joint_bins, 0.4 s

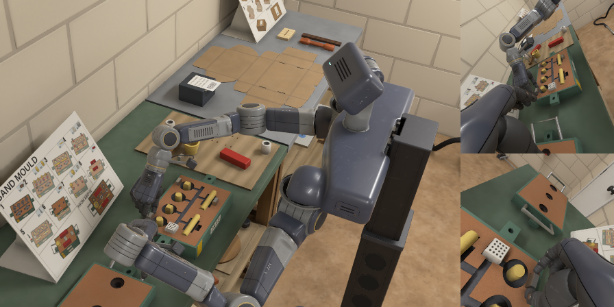R joints -10 78 -72 45 93 -64 -43, 530 187 925, 2 1 -100, -1 100 1, 14, tips 15 28 124, 15 68 125, 7 45 63, -11 43 56, -22 42 51. L joints 78 72 -43 75 107 -115 -64, 391 423 1063, 6 -16 -98, -34 92 -17, 96, tips 15 12 123, 21 -106 124, 4 -106 125, -13 -107 122, -28 -104 102. Torso joints 552. Base. Camera -111 1221 2109, 29 -74 -61, -91 -41 7

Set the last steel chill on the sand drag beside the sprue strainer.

129 131 129 130 128 125 130 48 128 127 128 128 128 128 128 128 128 128 128 128 128 128 128 128 128 128 128 128 128 128 255 128 128 128 128 128 128 128 128 128 128 128 128 128 128 128 128 128 128 128
